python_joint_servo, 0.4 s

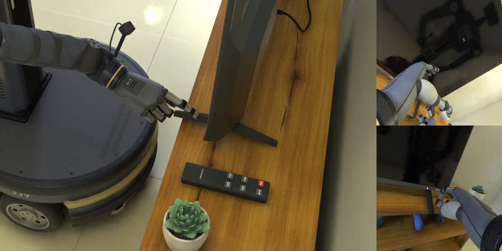R joints -23 13 -39 83 86 50 -43, 334 -124 15, 57 12 -81, 75 -47 46, 0, tips 33 78 94, 29 109 121, 6 40 64, -10 37 59, -22 37 54. L joints -36 23 -28 111 5 27 87, 294 34 254, 34 -94 10, -94 -34 -4, 96, tips 15 12 123, 21 -106 124, 4 -106 125, -13 -107 122, -28 -104 102. Torso joints 565. Camera 487 -922 975, -9 63 -77, 97 24 8
right.servo_j([-0.397, 0.224, -0.683, 1.451, 1.509, 0.873, -0.748])
right.gripper.move(0.000)
right.move_thumb(0.033, 0.078, 0.094)
right.move_index(0.029, 0.109, 0.121)
right.move_middle(0.006, 0.040, 0.064)
right.move_ring(-0.010, 0.037, 0.059)
right.move_little(-0.022, 0.037, 0.054)
left.servo_j([-0.631, 0.395, -0.491, 1.930, 0.091, 0.474, 1.513])
left.gripper.move(0.096)
left.move_thumb(0.015, 0.012, 0.123)
left.move_index(0.021, -0.106, 0.124)
left.move_middle(0.004, -0.106, 0.125)
left.move_ring(-0.013, -0.107, 0.122)
left.move_little(-0.028, -0.104, 0.102)
torso.move(0.565)

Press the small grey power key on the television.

right.servo_j([-0.373, 0.215, -0.675, 1.433, 1.519, 0.859, -0.753])
right.move_index(0.029, 0.110, 0.121)
right.move_middle(0.005, 0.041, 0.063)
right.move_little(-0.022, 0.038, 0.055)
